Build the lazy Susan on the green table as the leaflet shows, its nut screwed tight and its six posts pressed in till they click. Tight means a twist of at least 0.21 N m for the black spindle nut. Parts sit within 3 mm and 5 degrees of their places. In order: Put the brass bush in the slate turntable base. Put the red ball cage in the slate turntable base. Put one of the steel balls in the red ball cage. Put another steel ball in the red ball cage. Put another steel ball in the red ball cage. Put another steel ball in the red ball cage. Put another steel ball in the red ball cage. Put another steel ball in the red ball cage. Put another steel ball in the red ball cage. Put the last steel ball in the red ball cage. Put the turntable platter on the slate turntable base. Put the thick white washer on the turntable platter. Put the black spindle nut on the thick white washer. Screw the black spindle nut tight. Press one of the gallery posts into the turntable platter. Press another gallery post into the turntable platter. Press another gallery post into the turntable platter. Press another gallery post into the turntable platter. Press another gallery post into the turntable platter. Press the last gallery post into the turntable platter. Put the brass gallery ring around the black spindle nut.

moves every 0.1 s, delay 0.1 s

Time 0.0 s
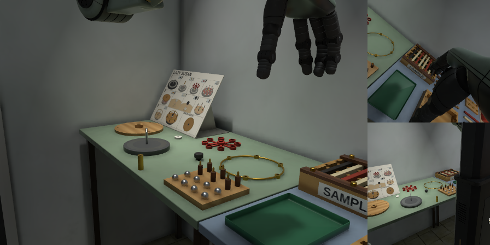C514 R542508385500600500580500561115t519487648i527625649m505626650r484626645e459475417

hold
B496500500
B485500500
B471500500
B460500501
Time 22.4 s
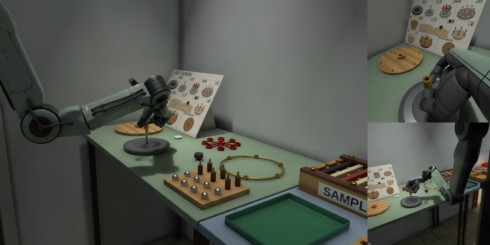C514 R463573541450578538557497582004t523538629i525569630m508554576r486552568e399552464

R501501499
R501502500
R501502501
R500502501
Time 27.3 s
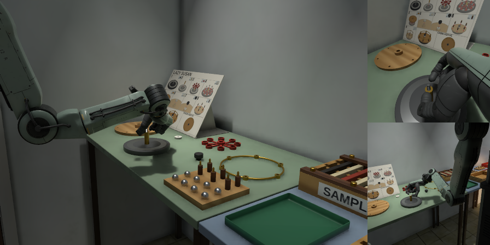C514 R463578541451578538558497581019t522528629i523581630m508553582r486549573e398552464

Rt500502499m500500504
Rr500500502
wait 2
Rt500498504i499504506
Rt500487515i497516516
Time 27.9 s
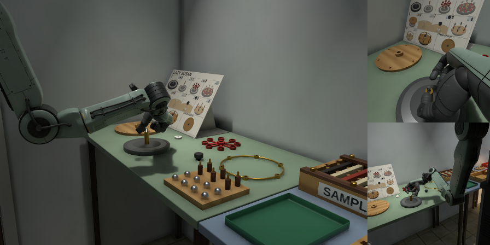C514 R463577541450578538558497581020t522529629i522584631m508552589r487548579e398552464

Rt502471520i497531518
Rt499467514i499530510
Rt498473503i500521500m500500501
Rt497486498i501509498
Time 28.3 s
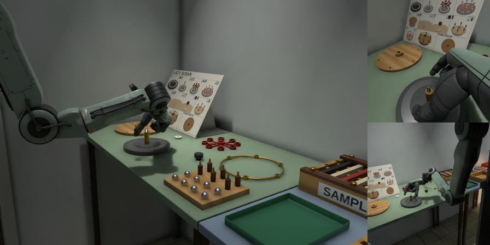C514 R463577541450578538558497581064t523501649i519616650m508552589r487548579e398552464

hold
hold
hold
R506500501t500506501i500493502
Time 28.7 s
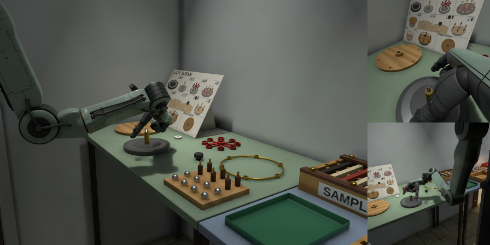C514 R463577541450578538558497581082t520487647i520625648m508552590r487548579e398552464

R515500503499501500500t500509501i500490502
R527500504498504499500t499511501i499488501
R537500506496507497500t499510500i499489500
R542499507494511496500t500510500i500490500
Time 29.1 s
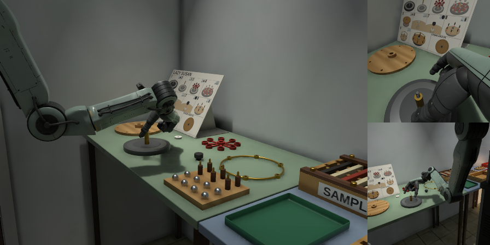C514 R475577543453580538562499578063t519500649i519611650m508552590r487548579e406549466

R543499507493514495500t500511500i500490500
R543499506492515494500t500511500i500490500
R543499506492515494500t500511500i500489500
R543499507492516494500t500510500i500489500
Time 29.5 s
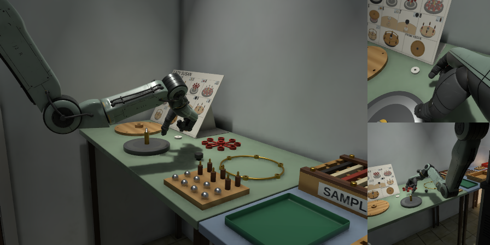C514 R492577545465586537576502565045t519511649i519599650m508552590r487548579e412546470

R543500508492516494500t500510500i500489500
R543500508492516494500t500509500i500495500
R543500508492516494500t500503500
R545500508492515494500t500506499i501490498m500500498r500500499
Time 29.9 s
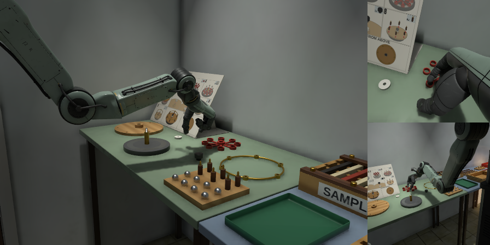C514 R514578548481593532590503543028t519524649i519589650m508552590r487548579e422539478

R546501508492514494500t500499500i500498500m500501500r500500501
R543505508494511495500t500502500i500499500r500500501
R539509507495509496500t501509499i501493499m500501500r500500499
R526511504t502521495i503480495m500500496r500500496
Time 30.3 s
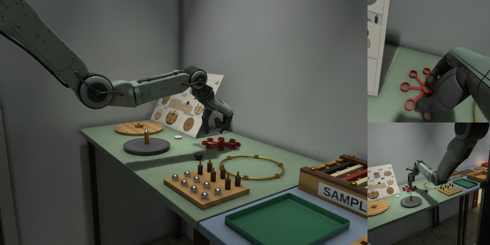C514 R534581551491596526596502527021t520527648i520583649m508553589r487548580e434528486

R512511502t500499500i500501500m500500501r500501500
R504507500500501498500i498510502m500500502r500500502
hold
hold
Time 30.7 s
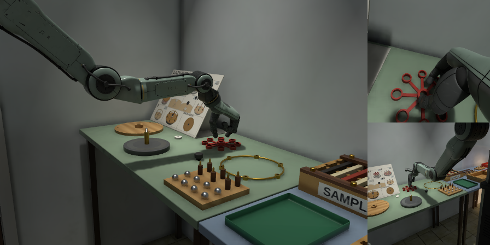C514 R537583551493597525597500525022t520528648i520584650m508553590r487548580e436526487

hold
hold
hold
R500506500
R500512500
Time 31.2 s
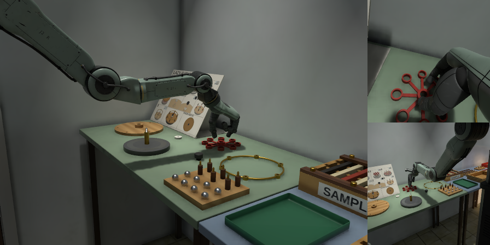C514 R537583552493597525597500525024t520526648i520585650m508553590r487548580e436526487

R500514500
R500513499
R500510499
R500505500
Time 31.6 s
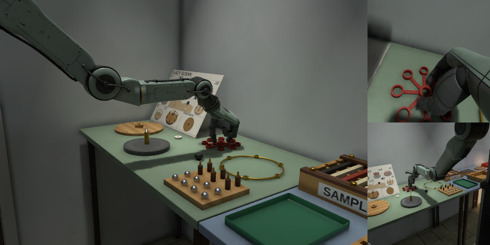C514 R537589551493597525597500525024t520526648i520585650m508553590r487548580e437526487

R500502500
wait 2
Rt500503500i501497500
R500502500t500504500i501495500
hold
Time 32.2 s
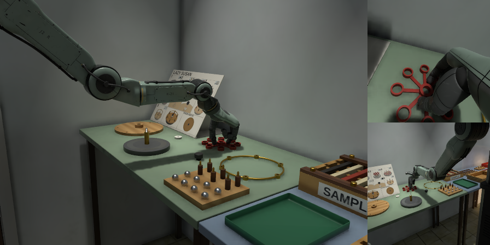C514 R537590551493597525597500525023t520527648i520585650m508553590r487548580e437526487

Rt500504500i500495500
Rt499504500i500495500
Rt499504500i500495500
Rt500505500i501494500
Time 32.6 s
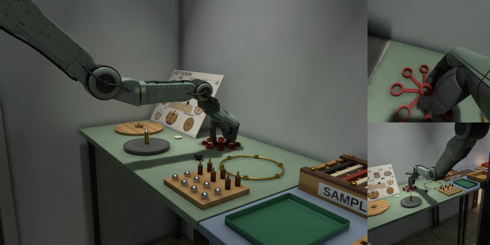C514 R537590551493597525597500525018t520529649i520579650m508553590r487548580e437525487

Rt500506500i501494500
Ri501493500
Rt499502499i501492499
Rt500504499i501495499
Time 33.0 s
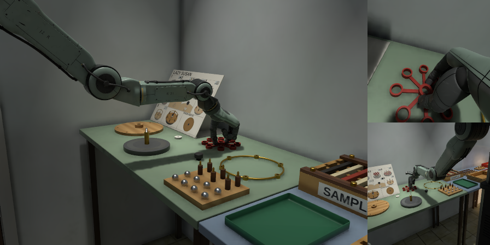C514 R538590551493597525597500525016t520530649i521577651m508553590r487548580e437525487

Rt500509498i501491497m500499499r500500499
R498502500t501515497i502487496m500499496r500500496
R498496500t501518496i503484495
R496490499m500500496r500500496
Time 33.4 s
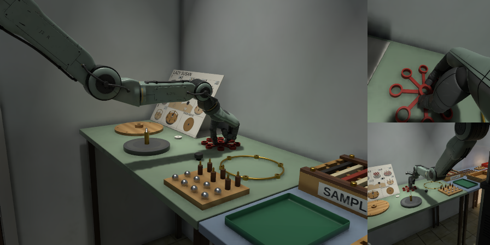C514 R537590551493597525597500525014t520531649i521575651m508552587r487548577e437526487

R489484496500499500500t501516496i502485495m500500496r500500497
R480481492500498500500m500500496r500500497
R474481490500497500500m500500496r500500497
R469484487500495500500m500500496r500501497
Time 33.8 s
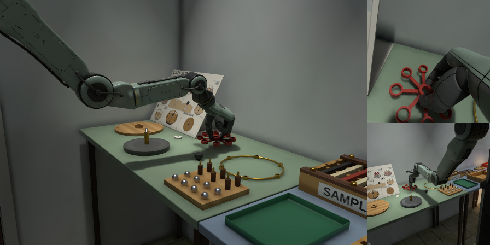C514 R531583549494597525596500527013t519532649i521575651m508552582r487548573e431531484

R464486485500494501500
R459486484500492501500t502515497m500500496r500501497
R455485485500490501500
R453485487500490501500
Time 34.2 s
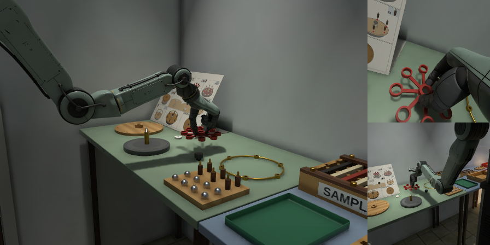C514 R514577542492597524593499536013t520532649i521575651m508552578r487550569e419541478

R453485490500490501500m500502499r500502499
R452486493500489502500
R451486497499489502500
R451486500500490501500
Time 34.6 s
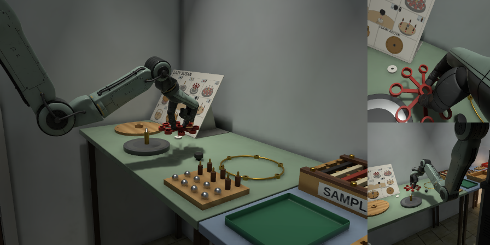C514 R493570538488597523587499550014t520532649i521575651m509554576r487551568e406549471

R451486502500491501500
R452490503500492502500
R456495504500494502500
R469506503500496501500
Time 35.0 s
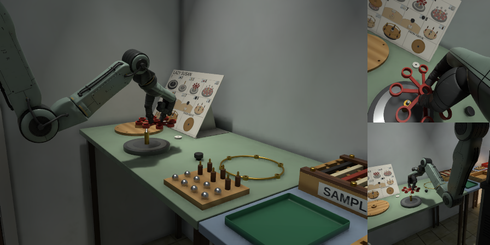C514 R471565539485597521580499560014t520532649i521575651m509554576r487552568e395552468

R483516502
R493519501
R499516500500500501500
R500510500
